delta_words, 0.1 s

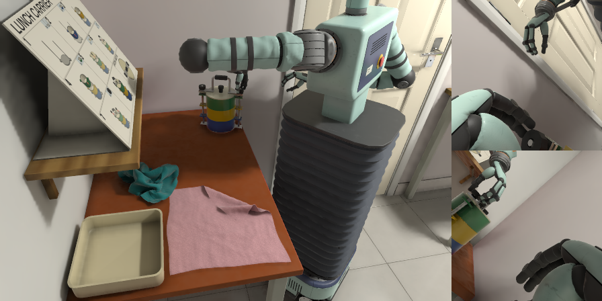R 284 633 1355, -72 70 6, -69 -72 6, 22, tips 13 22 105, 18 56 106, 4 56 105. L 66 565 1189, 0 100 0, -49 0 -87, 33, tips 13 -16 105, 18 -62 106, 3 -62 105. Base. Camera 753, 1 59 80, 100 -1 0

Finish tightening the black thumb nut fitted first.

R right 0 close 1t500500500i499500499m500500500 L up 2 close 1t500500500i500500500m500499500
